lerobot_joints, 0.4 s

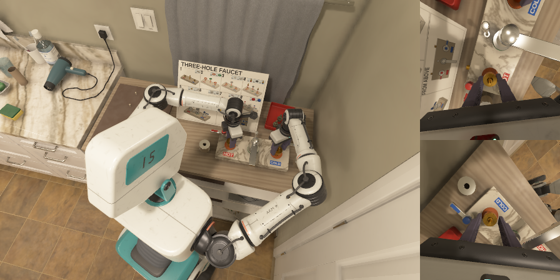R joints 112 27 -123 70 117 -77 154, 572 -216 73, 0 0 -100, -87 50 0, 48. L joints 99 7 -97 75 -80 87 -154, 490 -12 72, 0 0 -100, -66 -75 0, 38. Torso joints 293. Base. Camera -54 -275 1115, 41 29 -86, 56 -83 -1
{"right_j1.pos": 111.7, "right_j2.pos": 26.9, "right_j3.pos": -122.7, "right_j4.pos": 69.7, "right_j5.pos": 116.5, "right_j6.pos": -77.0, "right_j7.pos": 154.1, "right_grip.pos": 38, "left_j1.pos": 99.2, "left_j2.pos": 6.8, "left_j3.pos": -96.7, "left_j4.pos": 75.1, "left_j5.pos": -79.8, "left_j6.pos": 86.9, "left_j7.pos": -154.1, "left_grip.pos": 29, "t1.pos": 293.2, "forward.pos": 0.0, "left.pos": 0.0, "turn_left.pos": 0.0}

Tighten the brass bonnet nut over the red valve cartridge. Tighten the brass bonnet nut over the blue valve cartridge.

{"right_j1.pos": 111.4, "right_j2.pos": 26.9, "right_j3.pos": -122.2, "right_j4.pos": 69.6, "right_j5.pos": 116.2, "right_j6.pos": -77.3, "right_j7.pos": 151.1, "right_grip.pos": 38, "left_j1.pos": 99.3, "left_j2.pos": 6.8, "left_j3.pos": -96.8, "left_j4.pos": 75.1, "left_j5.pos": -79.7, "left_j6.pos": 86.9, "left_j7.pos": -150.9, "left_grip.pos": 37, "t1.pos": 293.2, "forward.pos": 0.0, "left.pos": 0.0, "turn_left.pos": 0.0}
